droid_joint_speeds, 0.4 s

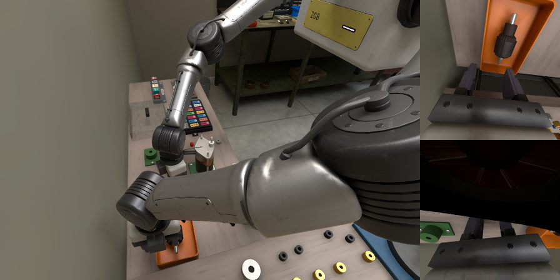R joints 63 -4 -110 48 80 -59 -133, 530 47 28, 0 0 -100, -23 97 0, 30. L joints 79 31 -120 68 -86 53 -54, 589 264 101, 0 0 -100, -100 4 0, 50. Torso joints 525. Base. Camera 542 468 591, -21 -69 -69, -96 27 3

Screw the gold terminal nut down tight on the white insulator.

[-0.08, -0.06, 0.01, -0.17, 0.00, 0.04, -0.11, 0.72, 0.00, 0.00, 0.00, 0.00, 0.00, 0.00, 0.00, 0.46, 0.000, 0.000, 0.000, 0.000]
